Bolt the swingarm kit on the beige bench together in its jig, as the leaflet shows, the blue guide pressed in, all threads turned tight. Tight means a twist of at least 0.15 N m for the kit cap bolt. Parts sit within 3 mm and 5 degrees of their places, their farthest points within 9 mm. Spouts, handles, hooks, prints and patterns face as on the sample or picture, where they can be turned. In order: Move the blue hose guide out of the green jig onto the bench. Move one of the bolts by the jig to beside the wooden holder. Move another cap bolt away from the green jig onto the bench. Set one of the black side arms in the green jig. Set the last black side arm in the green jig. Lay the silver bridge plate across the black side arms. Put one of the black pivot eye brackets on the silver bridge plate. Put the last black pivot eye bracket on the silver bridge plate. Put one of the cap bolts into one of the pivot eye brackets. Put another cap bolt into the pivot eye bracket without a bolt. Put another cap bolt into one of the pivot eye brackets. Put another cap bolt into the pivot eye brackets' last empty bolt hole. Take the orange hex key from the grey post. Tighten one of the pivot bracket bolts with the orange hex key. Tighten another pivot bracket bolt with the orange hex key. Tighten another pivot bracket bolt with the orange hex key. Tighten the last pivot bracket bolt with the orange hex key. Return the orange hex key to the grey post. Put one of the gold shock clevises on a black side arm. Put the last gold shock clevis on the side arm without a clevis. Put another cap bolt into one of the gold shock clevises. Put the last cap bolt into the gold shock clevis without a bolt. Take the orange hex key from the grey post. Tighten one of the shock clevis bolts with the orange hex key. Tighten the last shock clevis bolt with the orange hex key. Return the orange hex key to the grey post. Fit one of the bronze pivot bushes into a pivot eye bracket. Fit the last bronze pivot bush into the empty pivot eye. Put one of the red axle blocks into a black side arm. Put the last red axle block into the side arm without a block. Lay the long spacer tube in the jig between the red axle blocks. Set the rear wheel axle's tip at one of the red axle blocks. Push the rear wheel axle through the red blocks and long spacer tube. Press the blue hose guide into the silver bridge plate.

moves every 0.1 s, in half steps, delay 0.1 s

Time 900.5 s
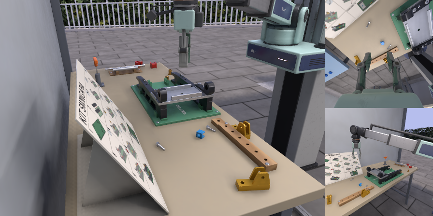C525 R519542419500600500519500598042e534489439

R580536396499482499500
R580540396499482499500
R578546397500484500500
R578550397500484500500
R576554400500486500500
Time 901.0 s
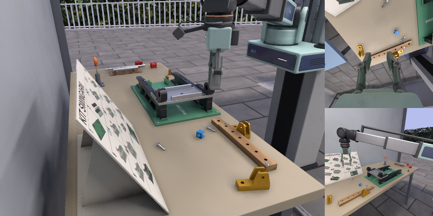C525 R535549398500600500507500600042e548496418

R576560403500486500500
R571568407500488500500
R569576410499490499500
R563588419
R556596429
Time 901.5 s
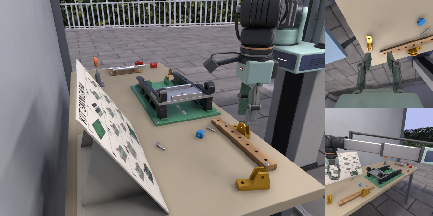C525 R552565375500600500496500600042e562508399

R542600446
R529598462
R515580479
R508556491
R503530497
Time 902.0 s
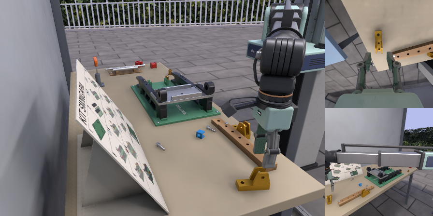C525 R559585365500600500496500600042e569526388

R500512500
hold
hold
hold
R501516501501498501500
R500534503
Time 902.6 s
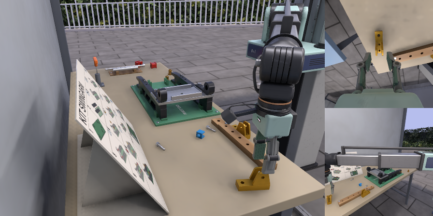C525 R559587365500600500496500600042e569530388

R500548503
R499550501
R500542500
R500534500
R500522500
